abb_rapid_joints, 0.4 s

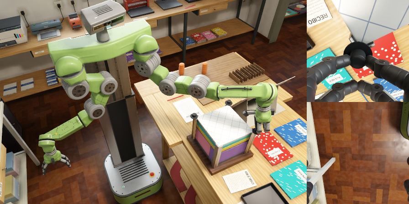R joints 80 -68 92 59 154 90 -17, 127 -473 806, 3 -13 -99, 0 99 -13, 126, tips 18 -74 147, 18 74 147, -18 74 147, -18 -74 147. L joints 37 55 37 20 42 -128 -23, 589 594 1110, 11 15 -98, -86 51 -2, 15, tips 18 15 145, 18 -16 146, -18 -6 142, -18 6 142. Torso joints 743. Base. Camera 1072 -161 2070, -67 25 -70, 40 91 -6
T_ROB_R: MoveAbsJ [80.5,-67.6,91.9,59.1,153.6,89.9,-17.1], vmax, fine, tool0;
T_ROB_R: g_MoveTo 126.1;
T_ROB_R: Set_thumb [18.4,-73.9,146.7];
T_ROB_R: Set_index [18.4,73.7,146.7];
T_ROB_R: Set_middle [-18.4,73.7,146.7];
T_ROB_R: Set_ring [-18.4,-73.7,146.7];
T_ROB_L: MoveAbsJ [36.7,55.4,36.8,20.0,42.3,-127.8,-22.6], vmax, fine, tool0;
T_ROB_L: g_MoveTo 15.1;
T_ROB_L: Set_thumb [18.1,14.9,145.4];
T_ROB_L: Set_index [18.4,-16.3,145.7];
T_ROB_L: Set_middle [-18.4,-5.9,142.4];
T_ROB_L: Set_ring [-18.4,5.9,142.2];
Set_torso [742.7];
Set_base [0.0,0.0,0.0];

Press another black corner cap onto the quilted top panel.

T_ROB_R: MoveAbsJ [80.2,-67.8,91.9,59.2,153.5,90.0,-16.8], vmax, fine, tool0;
T_ROB_R: Set_thumb [18.4,-73.8,146.7];
T_ROB_R: Set_index [18.4,73.6,146.7];
T_ROB_R: Set_middle [-18.4,73.6,146.7];
T_ROB_R: Set_ring [-18.4,-73.6,146.7];
T_ROB_L: MoveAbsJ [36.6,55.7,36.0,19.8,41.9,-127.3,-22.8], vmax, fine, tool0;
T_ROB_L: g_MoveTo 0.5;
T_ROB_L: Set_thumb [18.3,2.2,140.0];
T_ROB_L: Set_index [18.4,2.6,138.1];
T_ROB_L: Set_middle [-18.4,2.0,138.5];
T_ROB_L: Set_ring [-18.4,-1.2,138.7];
Set_base [0.1,0.0,0.0];
